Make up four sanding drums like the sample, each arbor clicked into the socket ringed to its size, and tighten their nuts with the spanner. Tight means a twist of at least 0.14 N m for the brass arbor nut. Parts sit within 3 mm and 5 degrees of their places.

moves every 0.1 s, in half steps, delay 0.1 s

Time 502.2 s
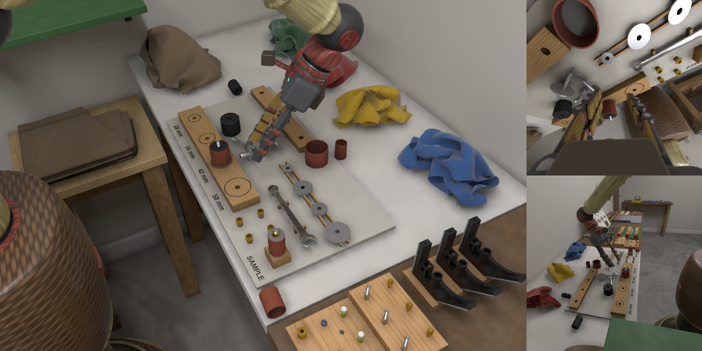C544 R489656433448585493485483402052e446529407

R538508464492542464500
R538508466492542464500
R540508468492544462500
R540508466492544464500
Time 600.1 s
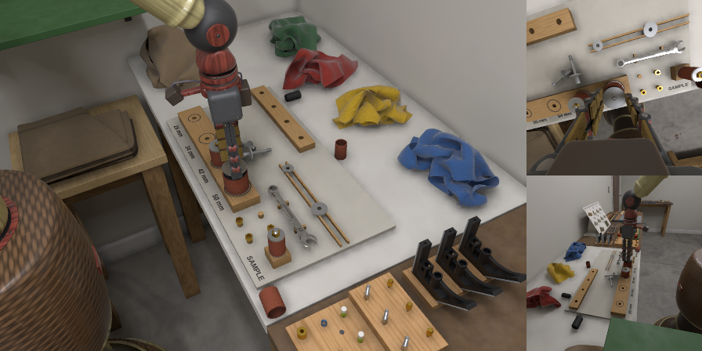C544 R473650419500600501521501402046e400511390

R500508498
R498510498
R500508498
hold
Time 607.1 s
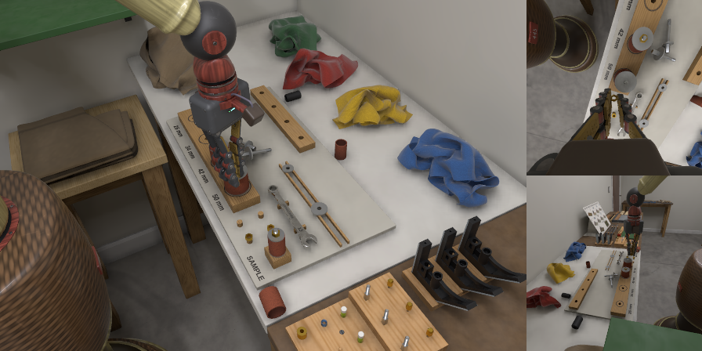C544 R474648410500600499563500578011e398509386

R496482532500414500500e504498510
R496488530500422500500e506502510
R496492526500434500500e506504510
R498500516502454500500e510506508
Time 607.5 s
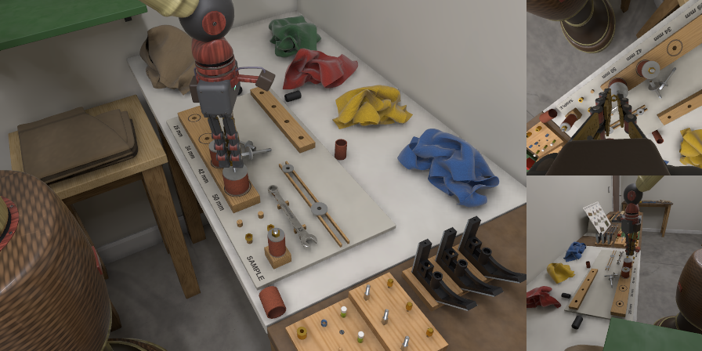C544 R473644418500600499503501600011e397509388

R498508506502474500500e514508506
R498506500e512506504
R498500500e508504504
R498498498500500500500e506504502
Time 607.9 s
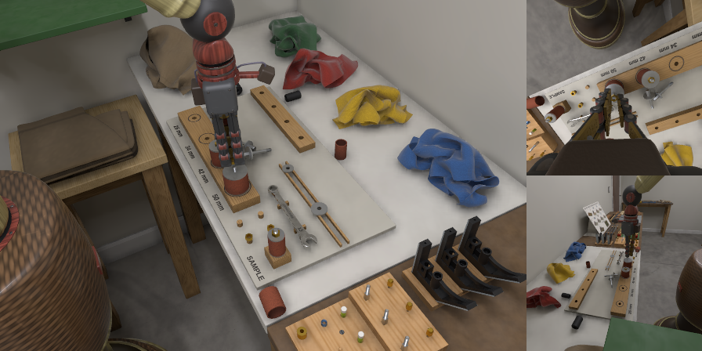C544 R473646419500600500491500600011e398509389

R498498498e508504502
Re506504502
hold
hold
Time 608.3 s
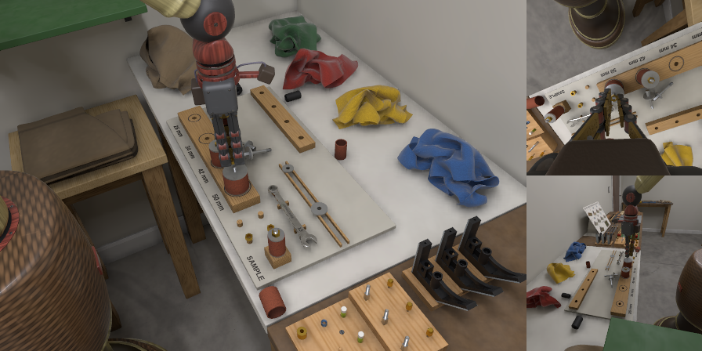C544 R473646419500600500491500600011e397510389

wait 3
R500504498
R500514498500500502500
R500516498
R500514498
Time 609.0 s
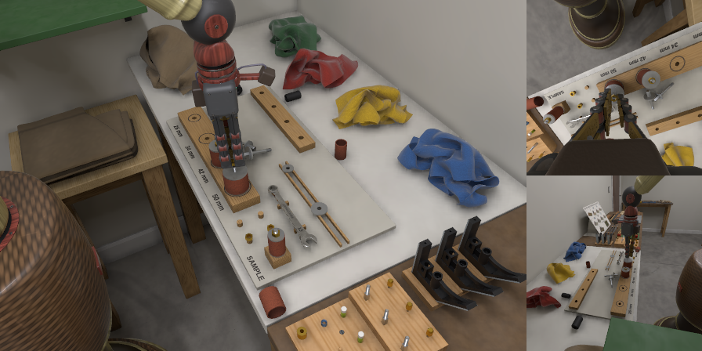C544 R473647419500600500491500600011e399510389

hold
hold
hold
hold
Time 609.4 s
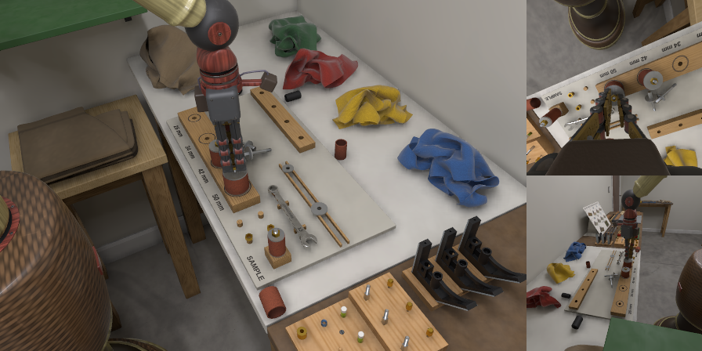C544 R473650419499600500491500600011e400511390

R498502498
R498506498
R498504498
R498500498500508500500
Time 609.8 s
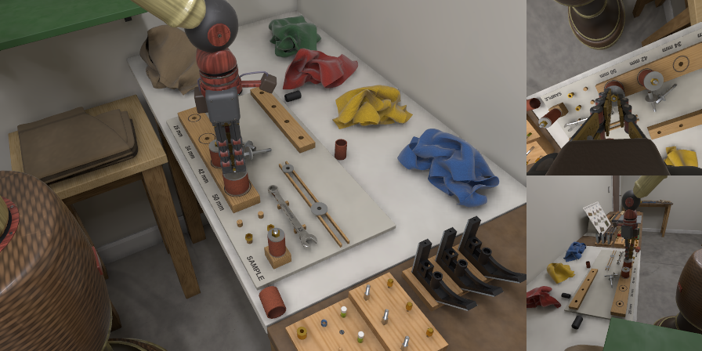C544 R473650419499600500491500600011e400511390

R498500498500546500500
R500500498500588500500
R500500498500610500500
R500500498500616500500
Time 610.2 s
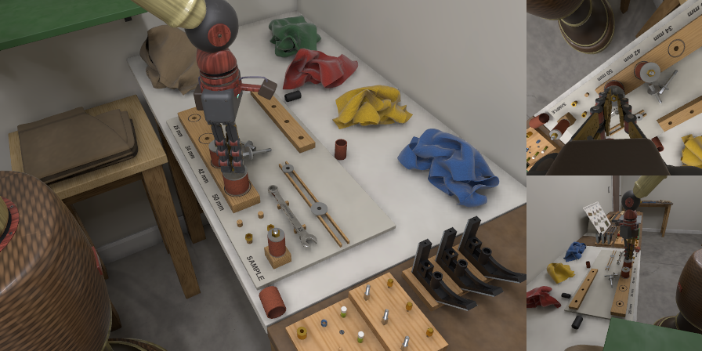C544 R473650419499600500523501597011e401511390

R500500498502616500500
R498500496502616500500
R498500496500616500500
R498502498500616500500
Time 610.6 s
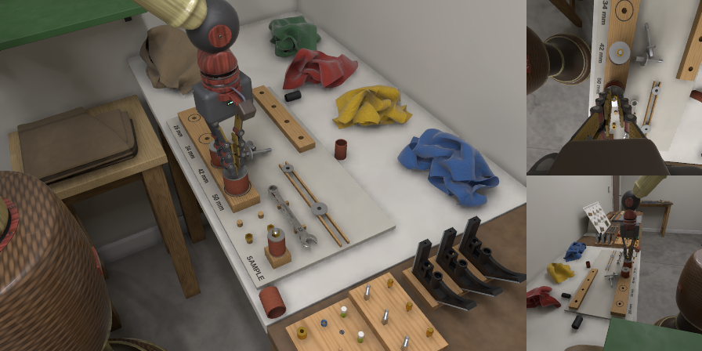C544 R473650419499600500593501538011e401511390

R498502496500616500500
R498502496500616500500
R498502496500614500500
R498502496500614500500
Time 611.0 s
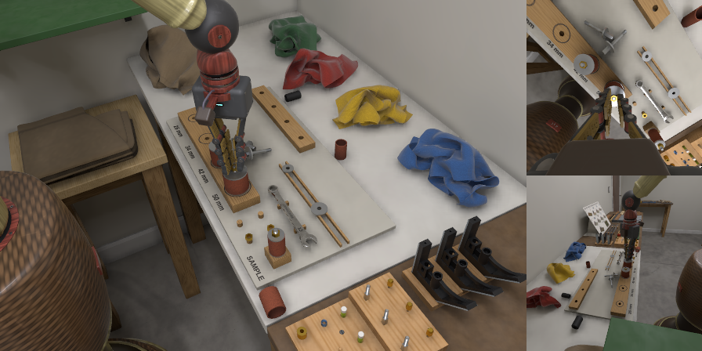C544 R473651419499600500590501456011e401511390

R498502496500616500500
R498502496500616500500
R498502498500616500500
R498502498500616500500
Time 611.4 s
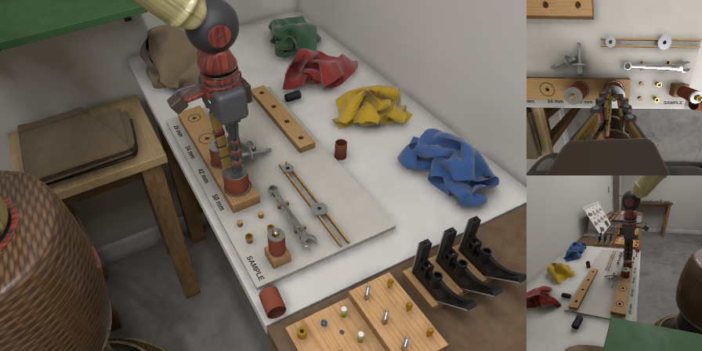C544 R473651419499600500528500404011e402510390

R498502498500616500500
R498502498500616500500
R498502498500614500500
R498502498502614500500
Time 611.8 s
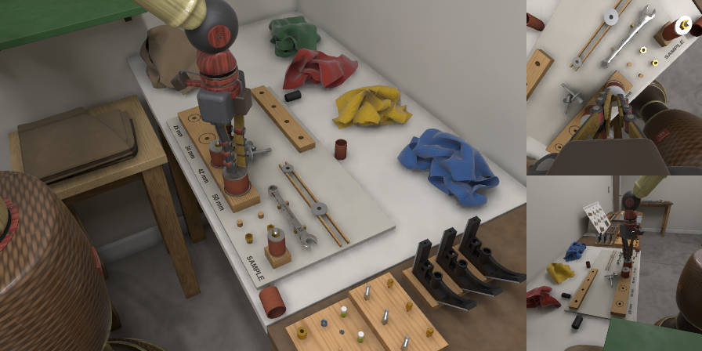C544 R473651419499600500456500410011e402510390

R498502498502616500500
R498502498500616500500
R498502498500616500500
R498502498500616500500
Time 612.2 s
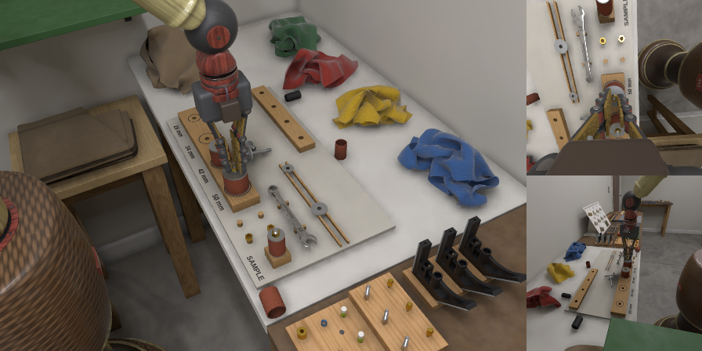C544 R473651419499600500401499483011e402510391

R498502498500616500500
R498502498500612500500
R498502498500598500500
R498502498500580500510
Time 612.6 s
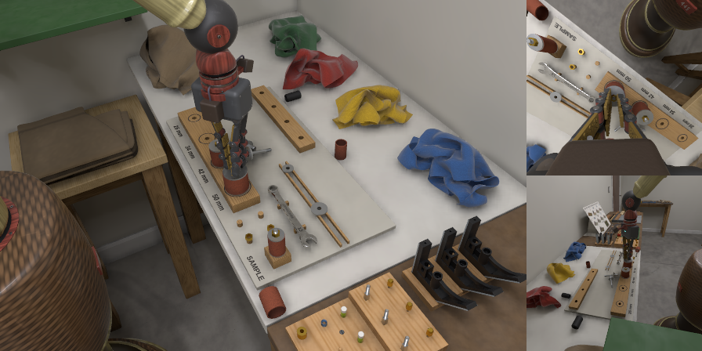C544 R473651419500600500420500560011e402509391

R498502498500548500509
hold
hold
hold
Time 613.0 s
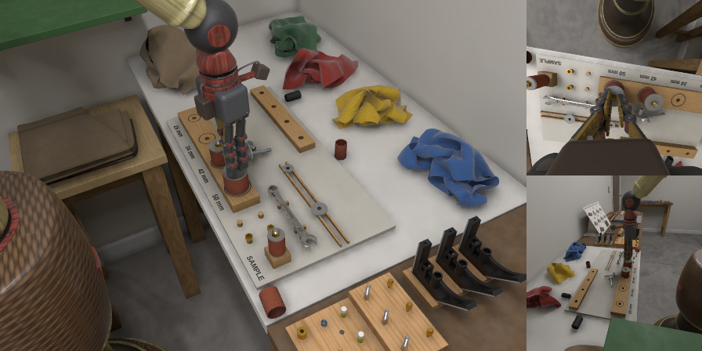C544 R473651419499600500441500580013e402509391

hold
hold
hold
hold
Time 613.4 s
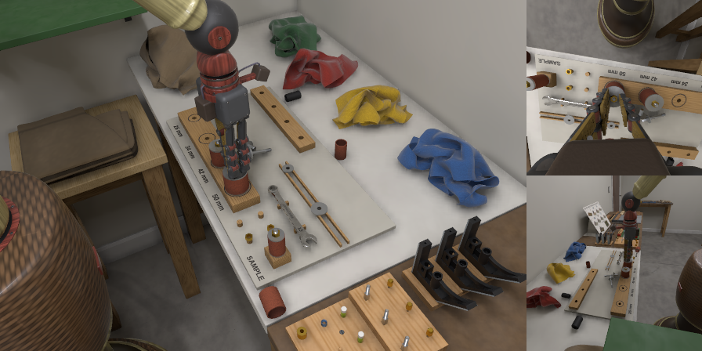C544 R473651419499600500441500580020e402510391

R500496498502454500500
R500496498500408500500
R500496498500390500500
R498494498500388500500
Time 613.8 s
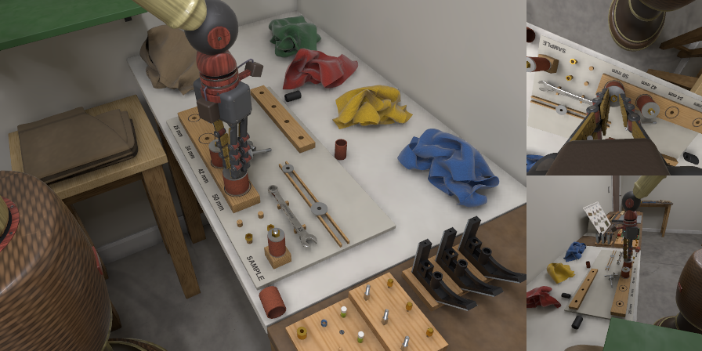C544 R473651419499600500418500557020e402509391

R498494498500388500500
R498496498500388500500
R500498496500388500500
R500498496500388500500
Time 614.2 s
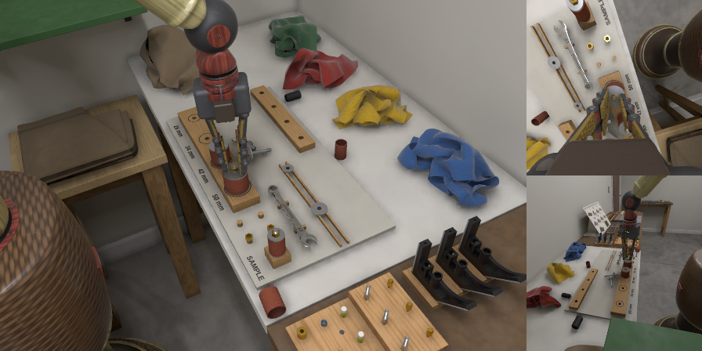C544 R473651419499600500402499479020e402509391

R498496498500388500500
R498496498500388500500
R498496498500388500500
R498498498500388500500
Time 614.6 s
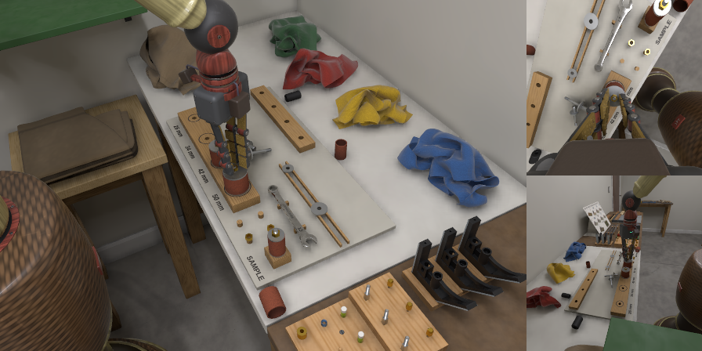C544 R473651419499600500449500414020e402509391

R498498498500388500500
R500498498500386500500
R500496498500386500500
R498496498500388500500
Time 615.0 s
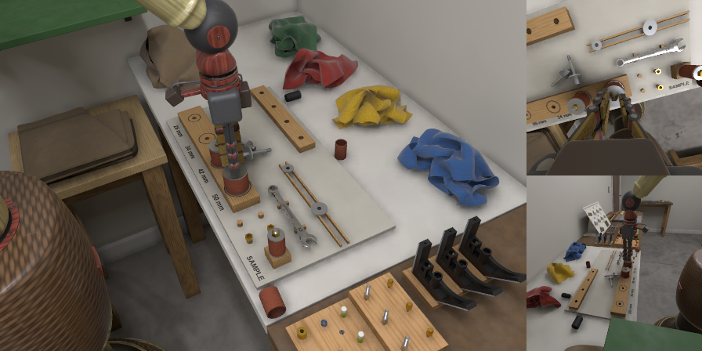C544 R473651419499600500530500405020e403508391

R498498498500388500500
R498498498500388500500
R500498498500388500500
R500498498500388500500
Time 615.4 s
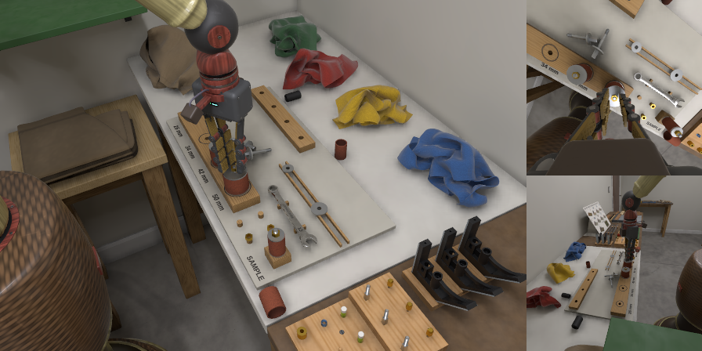C544 R473651419499600500590501457020e403508391

R498498498500388500500
R498496498500388500500
R498496498500388500500
R498496498500390498500
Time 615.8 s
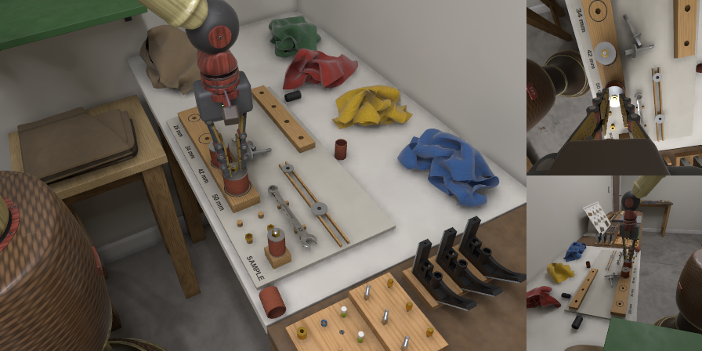C544 R473651419499600500593501538020e403508391

R500496498500404498500
R500496498500424500489
R500498498500456500500
R500498498502484500500
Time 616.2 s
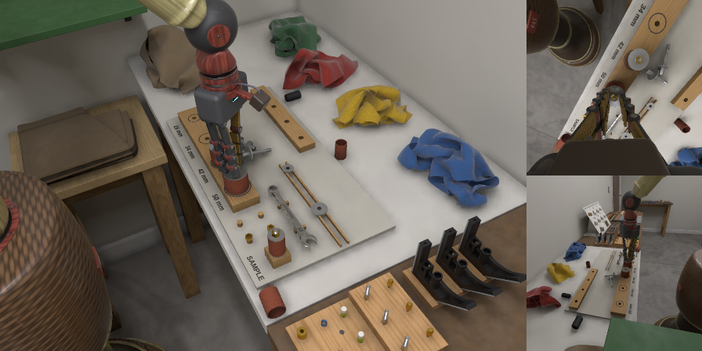C544 R473651419499600499547501588020e403508391

R498496498
R498496498500500500500
hold
hold
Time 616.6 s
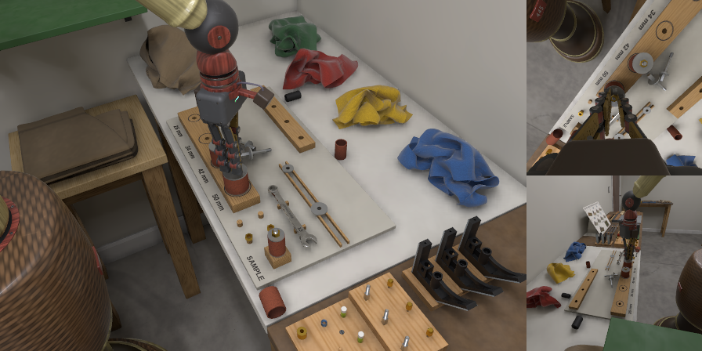C544 R473651419499600500540500592012e403508391

hold
hold
hold
R498496498500546500500
R498496498500592500500
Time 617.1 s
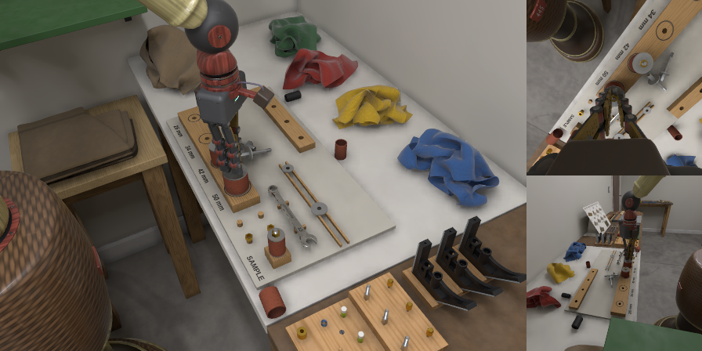C544 R473651419499600500543500590012e403508391

R498496498500610500500
R498496498500612500500
R498496498500614500500
R498498498500612500500
